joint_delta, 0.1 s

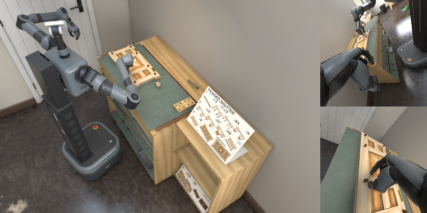R joints 25 61 -37 137 53 -65 19, 468 -98 919, 2 1 -100, 67 75 2, 10, tips 17 28 123, 25 65 124, 6 43 74, -13 40 66. L joints 67 123 -94 99 -30 76 71, 368 452 1004, 0 0 -100, -17 99 0, 20, tips 17 -21 107, 26 -72 109, 6 -44 75, -13 -40 67. Torso joints 627. Base. Camera -488 -1356 2294, 47 45 -76, 69 -73 0

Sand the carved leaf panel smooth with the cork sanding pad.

R508504509505514491503499t500500500i500500500m500500500r500500500 L500500500500500500500499t500500500i500501500m500501500r500500500 B500500500
